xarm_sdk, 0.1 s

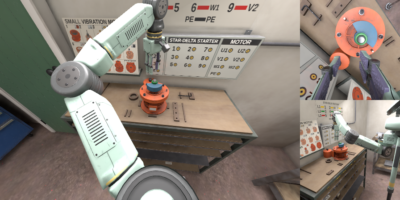R 743 72 251, 11 2 -99, -76 65 -7, 44. Base. Head 9 43. Camera 238 13 495, 72 11 -68, 15 -99 0
arm.set_servo_cartesian([742.7, 71.9, 251.4, -175.9, 4.7, -130.2])
arm.set_gripper_position(310)
base.move(0.0, 0.0, 0.0)
head.move(8.7, 43.2)

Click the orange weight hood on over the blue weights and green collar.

arm.set_servo_cartesian([781.2, 83.9, 226.2, -175.0, 10.2, -145.5])
